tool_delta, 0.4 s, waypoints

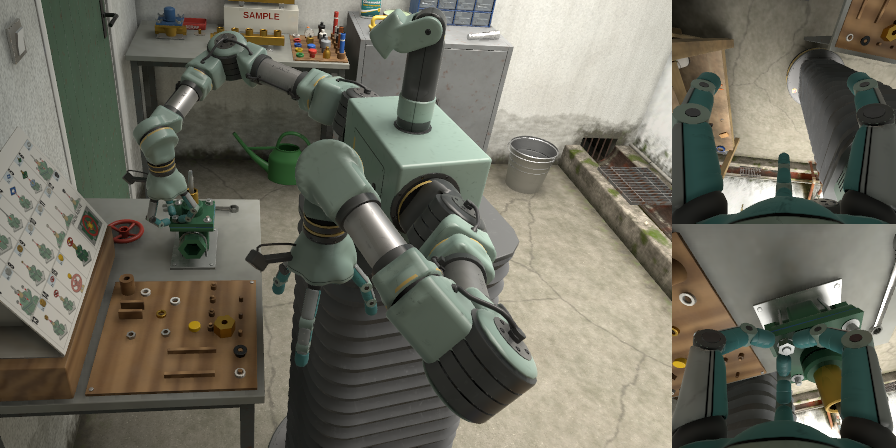R -321 856 1190, 8 99 10, 62 -12 78, 23, tips 0 -20 132, 16 10 133, -17 10 133. L 25 602 627, 0 100 0, -73 0 68, 142, tips 0 82 147, 71 -41 147, -71 -41 147. Base. Camera 967, 5 57 82, 100 -9 0

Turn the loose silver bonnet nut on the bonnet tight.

R481497500500500500499t500500500i500500500m501500500 L501500500500500500500 B500500500
